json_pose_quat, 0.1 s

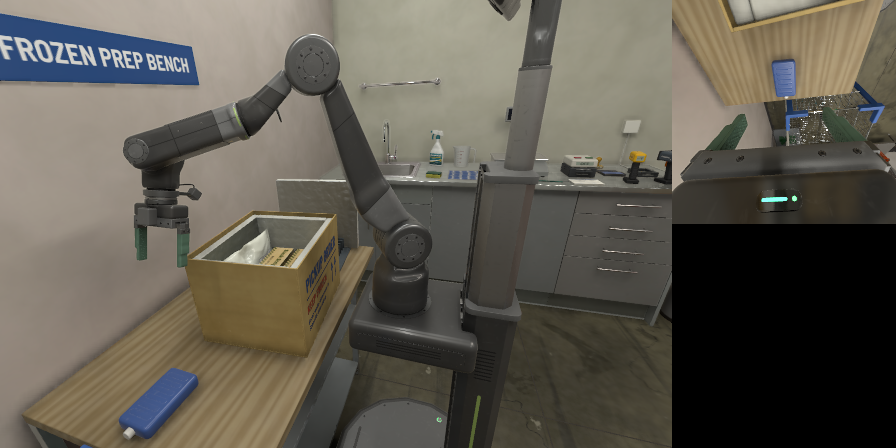R 554 265 338, 1 30 -96, -100 2 0, 110. Base. Camera -33 711 650, 32 -87 -38, -94 -33 -5
{"arm": {"position": [0.554, 0.265, 0.338], "rotation": [0.108, -0.694, 0.704, 0.104], "gripper": 0.110}, "base": [0.000, 0.000, 0.000]}

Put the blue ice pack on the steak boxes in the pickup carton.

{"arm": {"position": [0.555, 0.306, 0.308], "rotation": [0.123, -0.688, 0.705, 0.119]}}
